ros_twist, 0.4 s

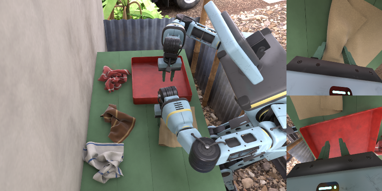R 459 -160 128, 2 1 -100, 100 0 2, 30. L 490 43 18, 0 -1 -100, -100 1 0, 52. Base. Camera 642 735 974, -4 -68 -73, -100 6 0

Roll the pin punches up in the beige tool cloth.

right_twist: {linear: {x: 0.000, y: 0.000, z: 0.000}, angular: {x: 0.00, y: 0.00, z: 0.00}}
right_gripper: {position: 0.030}
left_twist: {linear: {x: 0.008, y: 0.000, z: 0.000}, angular: {x: 0.00, y: 0.01, z: 0.00}}
left_gripper: {position: 0.044}
cmd_vel: {linear: {x: 0.000, y: 0.000}, angular: {z: 0.000}}
